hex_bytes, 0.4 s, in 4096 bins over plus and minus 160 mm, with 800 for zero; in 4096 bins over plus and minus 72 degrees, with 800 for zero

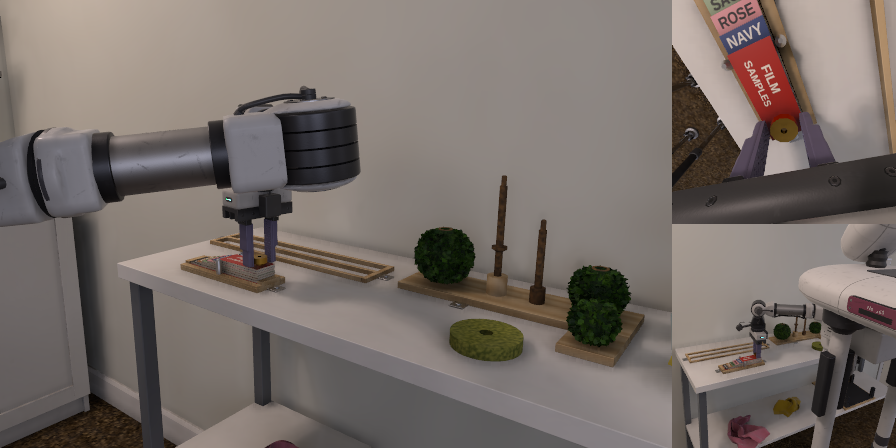R -131 275 932, 0 100 0, 74 0 68, 34. Base. Camera 1105, 0 23 97, 100 0 0

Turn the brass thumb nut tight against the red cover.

801801809803802250B07800800800
